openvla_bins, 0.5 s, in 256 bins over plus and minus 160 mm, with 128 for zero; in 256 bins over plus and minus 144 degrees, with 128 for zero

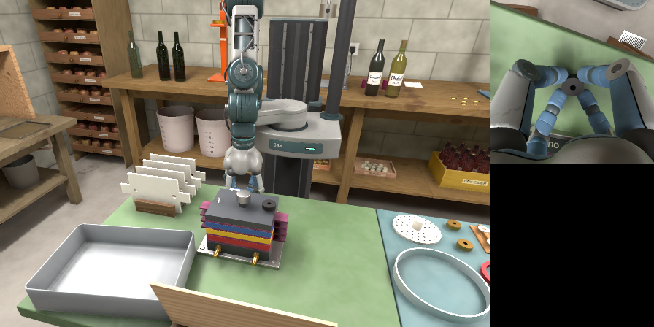R -7 91 863, -1 88 48, 76 32 -56, 27, tips 0 -21 158, 23 0 157, 0 24 158, -23 0 158. Base. Camera 510, 1 -88 -48

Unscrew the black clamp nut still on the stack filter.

128 128 128 128 128 128 59 128 122 128 134 128 128 128 131 128 124 128 128 128 128 128
